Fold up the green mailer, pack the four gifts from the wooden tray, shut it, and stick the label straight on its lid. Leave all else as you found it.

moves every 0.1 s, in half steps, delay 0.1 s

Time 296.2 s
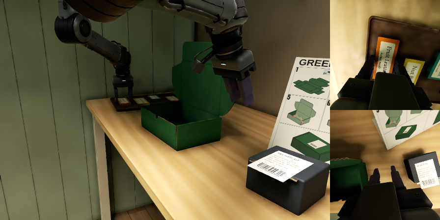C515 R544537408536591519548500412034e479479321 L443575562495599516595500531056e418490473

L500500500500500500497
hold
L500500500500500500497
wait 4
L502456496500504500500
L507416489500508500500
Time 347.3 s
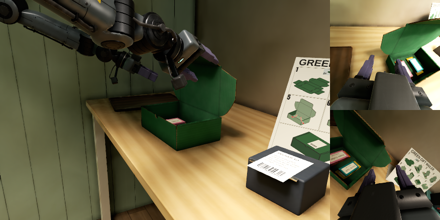C515 R521519414563539567572438468060e433462313 L490535503591542495496496400060e360472495

R532528501524498526500 L558480499506520474500
R533526517522498526500 L534488499503512484500
R532526525522498526500
R530524529524498526500
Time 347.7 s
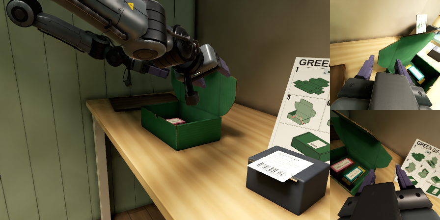C515 R529525417555538575582460460060e442465317 L499532503594531487487500401060e367474498

R530522529524498526500
R529522531522498526500
R529522531522498526500
R529522531522498526500
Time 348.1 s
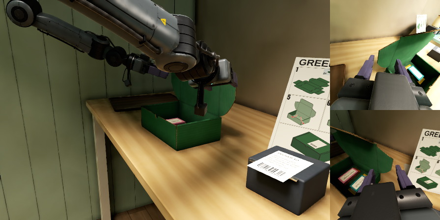C515 R535530423546534582589484456060e451470324 L498532503594531487487500401060e367474498

R528520527522498526500
R516512518513498515500
hold
R498502500500500500500
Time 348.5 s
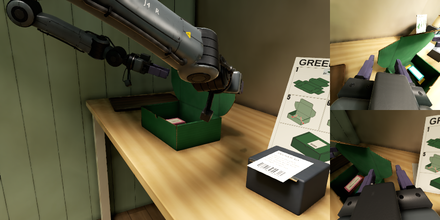C515 R539532427541531586590499457060e457472330 L498532503594531487487500401060e367474498

R500500498
hold
hold
L502500500
R500500498
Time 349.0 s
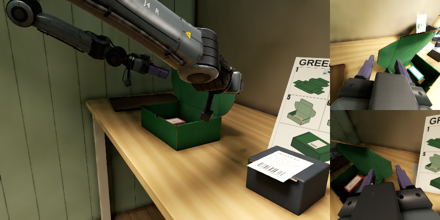C515 R539532427542530586590499457060e457472330 L498532503594531487487500401060e367474498

hold
hold
hold
R505506516500500502500 L516506495
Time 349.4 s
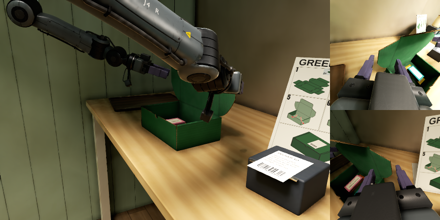C515 R539532427542531586590499457060e457472329 L499532503594531487487500401060e367474498

R511512533 L533512493
R514512541 L541514494
R509512535 L533514493
R489510513 L501510484
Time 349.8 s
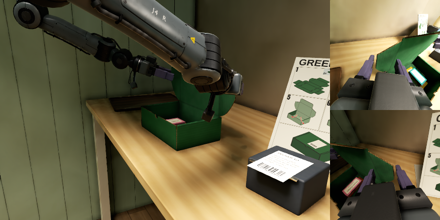C515 R542535435541531586590500457060e460474336 L506535501594531487487500401060e375476497

R469506489 L474506480
R458508480500508502500 L462508476500490500500
R461508486500518500500 L468506475500482500500
R468506495500528500500 L478506474500474500500
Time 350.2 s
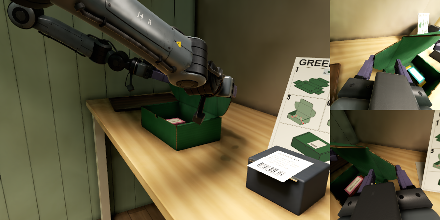C515 R535536432547531583587500451061e451475334 L500536497595531494494500400061e369476491

R472504503500532500500 L486504475500468500500
R475502510502532500500 L494502473498466500500
R477500514502532500500 L499502472498468498500
R480500516502534502500 L504500474498468498500
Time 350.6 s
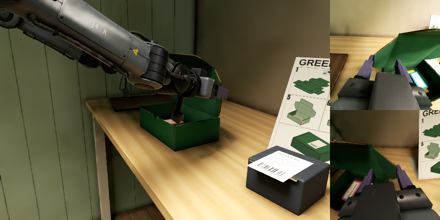C515 R530537432566531568572499430061e434476342 L497537493593531519519501402061e367477473

R482502518502534502500 L506500476498466500500
R486500519500534500500 L508500477498466500500
R488500517500534500500 L510500479500468500500
R487498515502530500500 L506498478500472500500
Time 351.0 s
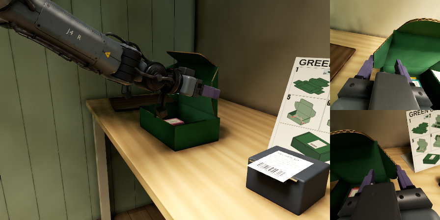C515 R527537435582531549551500414060e422477356 L498537488586531542544500410061e373477455

R483498512500522502500 L500498478500476500500e530492453
R485500507500512502500 L499498484500486500500
R494500503500506500500
L502498500
